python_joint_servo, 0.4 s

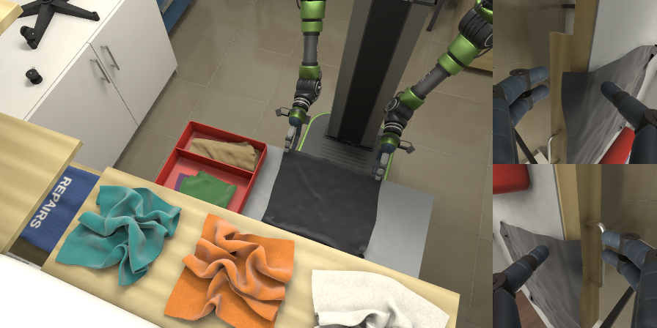R joints -18 -20 60 -155 -49 -15, 383 -189 -2, 72 0 -69, -69 0 -72, 57, tips 0 -38 146, 12 37 146, -12 37 147. L joints -43 -17 57 -126 -58 -32, 381 137 -3, 72 0 -69, 69 0 72, 57, tips 0 38 145, 12 -37 146, -12 -37 146. Torso joints 812. Base. Camera 1067 22 1183, -42 -25 -88, -38 92 -8
right.servo_j([-0.322, -0.346, 1.040, -2.714, -0.854, -0.270])
right.gripper.move(0.057)
right.move_thumb(0.000, -0.038, 0.146)
right.move_index(0.012, 0.037, 0.146)
right.move_middle(-0.012, 0.037, 0.147)
left.servo_j([-0.753, -0.289, 1.002, -2.207, -1.019, -0.558])
left.gripper.move(0.057)
left.move_thumb(0.000, 0.038, 0.145)
left.move_index(0.012, -0.037, 0.146)
left.move_middle(-0.012, -0.037, 0.146)
torso.move(0.812)
base.move(0.000, 0.000, 0.000)

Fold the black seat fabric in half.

right.servo_j([-0.325, -0.337, 1.032, -2.709, -0.854, -0.273])
left.servo_j([-0.729, -0.282, 0.994, -2.231, -1.006, -0.547])
left.gripper.move(0.058)
